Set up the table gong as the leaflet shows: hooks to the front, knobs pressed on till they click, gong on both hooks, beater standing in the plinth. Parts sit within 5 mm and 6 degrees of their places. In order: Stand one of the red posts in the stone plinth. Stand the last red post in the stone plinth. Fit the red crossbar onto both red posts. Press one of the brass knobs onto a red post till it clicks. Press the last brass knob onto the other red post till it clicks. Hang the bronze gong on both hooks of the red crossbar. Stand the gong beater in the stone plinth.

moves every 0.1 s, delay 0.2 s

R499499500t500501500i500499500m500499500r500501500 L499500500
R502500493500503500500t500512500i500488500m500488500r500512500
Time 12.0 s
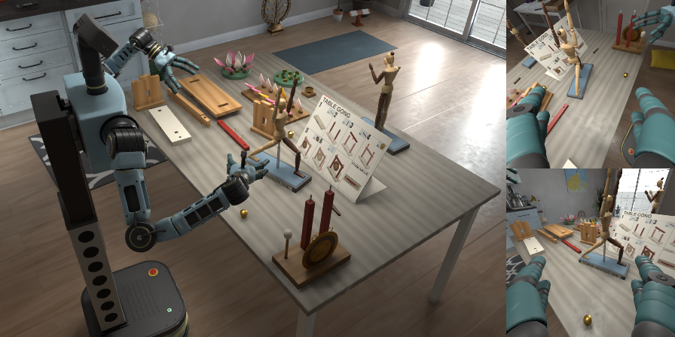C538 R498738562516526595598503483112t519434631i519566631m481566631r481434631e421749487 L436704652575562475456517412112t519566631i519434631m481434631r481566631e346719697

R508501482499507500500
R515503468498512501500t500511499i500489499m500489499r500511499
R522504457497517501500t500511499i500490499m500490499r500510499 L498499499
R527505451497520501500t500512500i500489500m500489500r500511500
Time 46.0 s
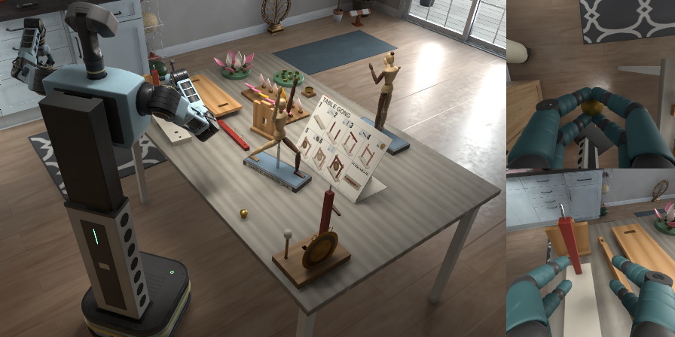C538 R407754739468553579593502536053t519465631i519535631m481534631r481465631e457745629 L251746757492599513586500550000t519508629i519495630m481496629r481508630e270711677

R555500465488512496500e523494479
R553500467488512496500e523492481
R549499469489511496500e521491484
R540500474490509497500
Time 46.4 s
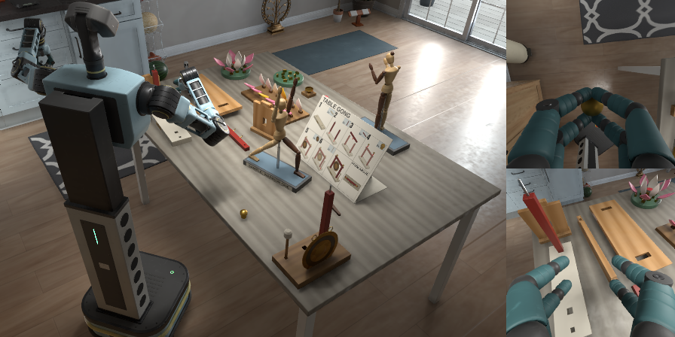C538 R427754727482565573598502522053t519465631i519535631m481534631r481465631e466744620 L251746757492599513586500550000t519508629i519495630m481496629r481508630e270711677

R530500481493507497500
R518500489
R508500494498502499500
hold
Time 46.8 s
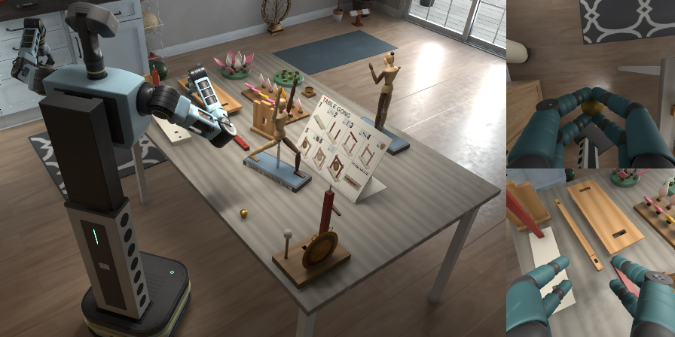C538 R442754717493574567599501510053t519465631i519535631m481534631r481465631e473742614 L252745757492599513586500550000t519508629i519495630m481496629r481508630e270711677

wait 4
R500500499
hold
hold
hold
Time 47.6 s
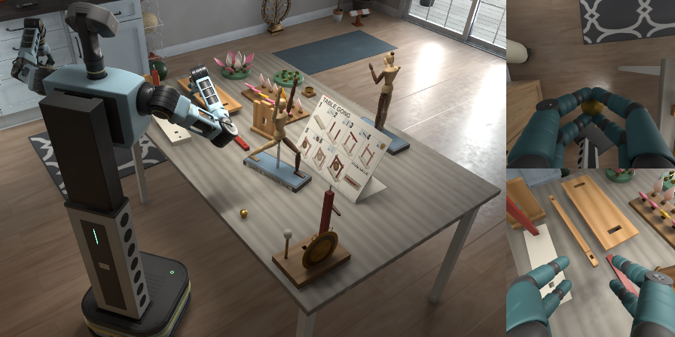C538 R444754716494575566600500509053t519465631i519535631m481534631r481465631e474741614 L251746757492599513586500550000t519508629i519495630m481496629r481508630e270711677

B500500499
B500499490
B499497473
B498495456
R504500498 B498494444
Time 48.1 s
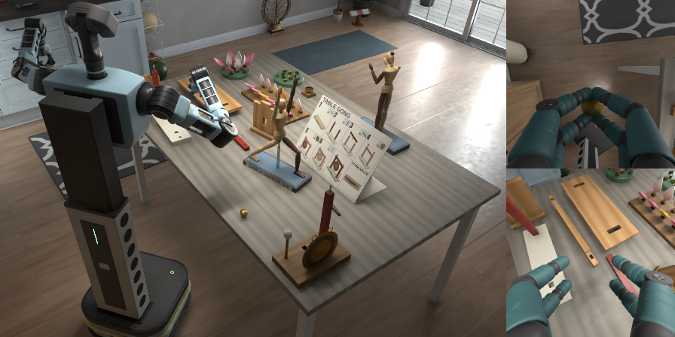C538 R445754716495575566600500508053t519465631i519535631m481534631r481465631e474741613 L253746759492599513587500549000t519508629i519495630m481496629r481508630e271711678

B498494441
B498494444
B499495455
B499497472
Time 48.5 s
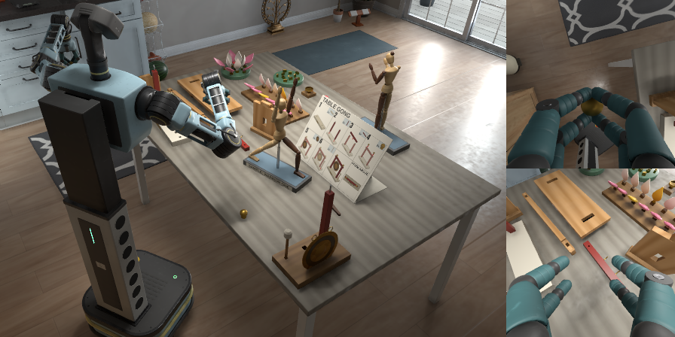C538 R466755700505575566600500492053t519465631i519535631m481534631r481465631e478741594 L283745772494599514594500535000t519508629i519495630m481496629r481508630e287711690

B500499490
hold
hold
hold
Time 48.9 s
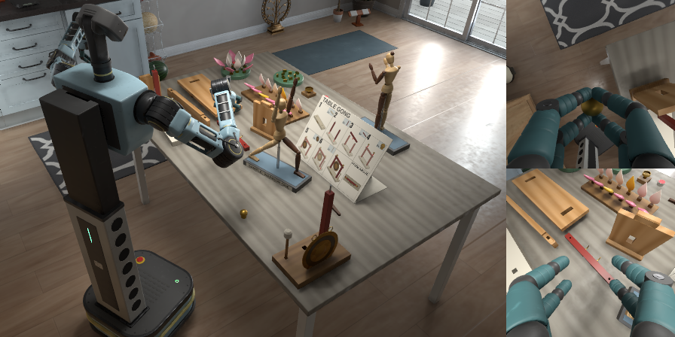C538 R477754689511575565599500483053t519465631i519535631m481534631r481465631e479741583 L301745778495599515596500526000t519508629i519495630m481496629r481508630e298711696

hold
hold
hold
hold
